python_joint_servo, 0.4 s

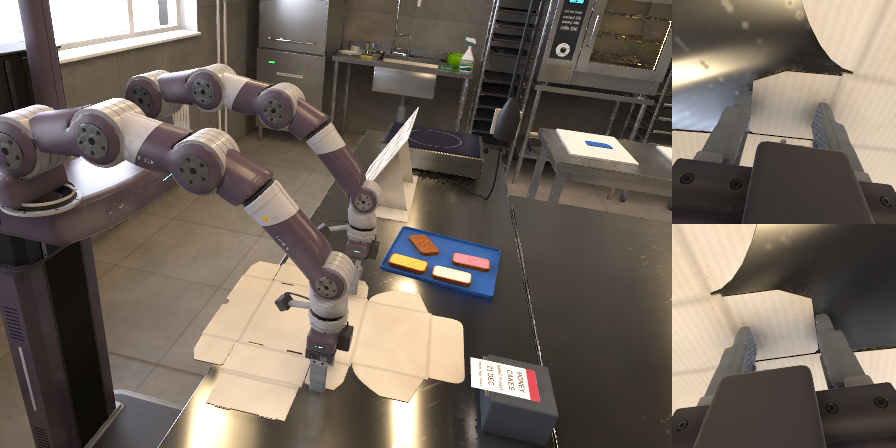R joints -1 76 10 49 4 46 -2, 592 -162 14, -1 6 -100, 0 -100 -6, 58. L joints -2 75 9 53 4 44 1, 585 155 14, -1 -5 -100, 3 -100 5, 59. Torso joints 821. Base. Camera 725 -863 691, -17 87 -46, 97 24 9
right.servo_j([-0.026, 1.320, 0.173, 0.848, 0.077, 0.809, -0.031])
right.gripper.move(0.058)
left.servo_j([-0.042, 1.305, 0.150, 0.926, 0.073, 0.767, 0.019])
left.gripper.move(0.059)
torso.move(0.821)
base.move(0.000, 0.000, 0.000)

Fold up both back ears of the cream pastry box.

right.servo_j([-0.026, 1.254, 0.202, 0.906, 0.109, 0.767, -0.067])
right.gripper.move(0.056)
left.servo_j([-0.046, 1.246, 0.172, 0.979, 0.102, 0.732, -0.010])
left.gripper.move(0.056)
